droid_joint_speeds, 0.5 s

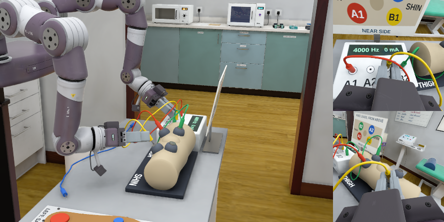R joints 20 83 7 101 -55 -91 -34, 521 -158 919, 81 59 -9, 57 -71 41, 11. L joints 4 68 10 109 -18 -65 -3, 548 162 890, 81 -22 -55, -26 -97 1, 11. Torso joints 806. Base. Camera 781 -1132 1323, -19 93 -31, 98 20 2

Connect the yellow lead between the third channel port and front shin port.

[-0.02, 0.05, -0.01, -0.06, 0.03, 0.00, 0.02, 1.00, 0.00, 0.04, 0.00, -0.05, 0.00, 0.00, 0.00, 1.00, 0.000, 0.000, 0.000, 0.000]
